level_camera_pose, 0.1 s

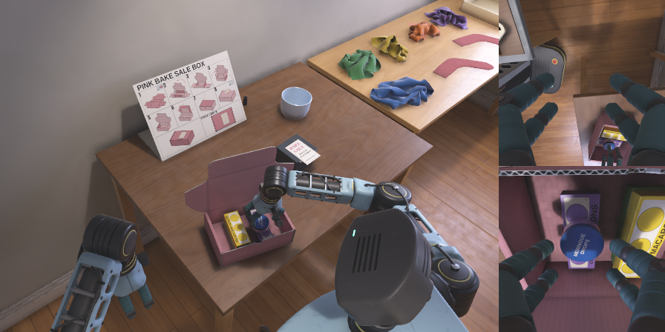R 108 1006 719, -8 98 18, -92 0 -38, 56, tips 18 -36 131, 19 36 131, -19 36 131, -19 -36 131. L -193 786 349, 0 100 0, -57 0 83, 55, tips 18 36 131, 19 -36 131, -19 -36 131, -19 36 131. Base. Camera 1093, 5 73 68, 100 -7 0
R527751430492598518408500462056t500500500i500500500m500500500r500500500 L452697337500600500443500583055t500500500i500500500m500500500r500500500 B500500500

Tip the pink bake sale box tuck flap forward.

R527741429492598517408500462056t500499500r500501500 L452697337500600500443500582055
